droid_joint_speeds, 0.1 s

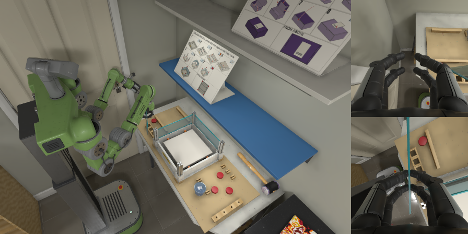R joints -30 2 90 30 77 -150 120, 472 93 237, -1 26 -96, 93 -35 -10, 0, tips 18 -7 146, 18 6 146, -18 6 146, -18 -7 146. L joints 34 -25 86 65 57 -111 99, 543 402 228, 64 0 -77, 1 -100 0, 18, tips 18 17 147, 18 -17 147, -18 -17 146, -18 17 146. Torso joints 690. Base. Camera 116 -908 1240, 36 62 -70, 86 -51 0

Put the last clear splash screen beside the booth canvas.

[0.16, 0.36, -0.28, 0.49, -0.13, 0.09, 0.19, 1.00, 0.000, 0.000, 0.000, 0.000, 0.000, 0.000, 0.000, 0.000, 0.000, 0.000, 0.000, 0.000, 0.00, -0.07, 0.21, -0.18, -0.02, 0.05, -0.04, 0.86, 0.000, 0.000, 0.000, 0.000, 0.000, 0.000, 0.000, 0.000, 0.000, 0.000, 0.000, 0.000, -0.018, 0.000, 0.000, 0.00]
